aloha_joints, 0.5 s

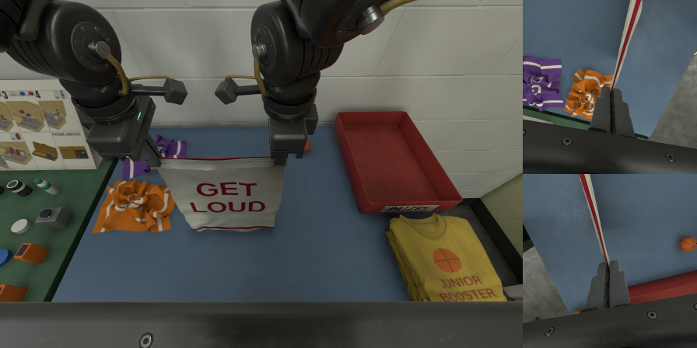R joints 129 7 -97 123 -69 26 118, 382 -35 1124, 9 1 -100, 100 3 9, 3. L joints 135 32 -106 139 -68 26 -71, 377 198 1125, 9 0 -100, -100 -2 -9, 2. Torso joints 744. Base. Head 0 54. Camera 123 0 1429, 58 0 -81, 0 -100 0
[2.358, 0.554, -1.844, 2.427, -1.189, 0.460, -1.236, 0.02, 2.247, 0.116, -1.687, 2.141, -1.197, 0.454, 2.054, 0.03, 0.744, 0.000, 0.000, 0.000, -0.001, 0.949]

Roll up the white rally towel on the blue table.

[2.203, 0.523, -1.922, 2.355, -1.224, 0.192, -1.315, 0.01, 2.145, 0.078, -1.816, 2.067, -1.199, 0.243, 1.961, 0.05, 0.743, 0.000, 0.000, 0.000, -0.002, 0.949]
